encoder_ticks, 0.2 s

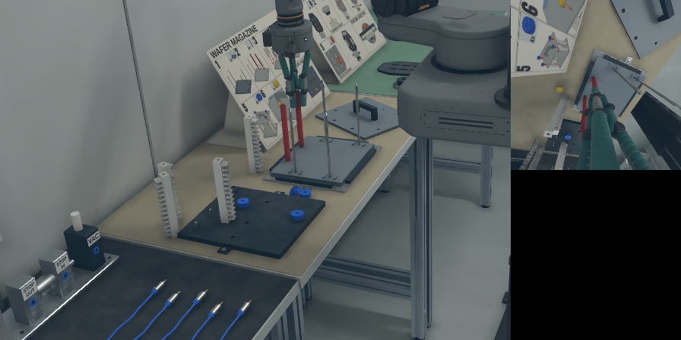R joints 20 7 47 106 -8 32 -10, 540 -216 134, -1 1 -100, -43 -90 0, 12. Torso joints 936. Base. Camera -254 1369 841, 46 -77 -45, -88 -46 -10
2273,2123,2584,3250,1959,2413,1939,12,936,0,0,2048

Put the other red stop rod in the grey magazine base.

2271,2124,2591,3251,1961,2403,1942,0,936,0,0,2048
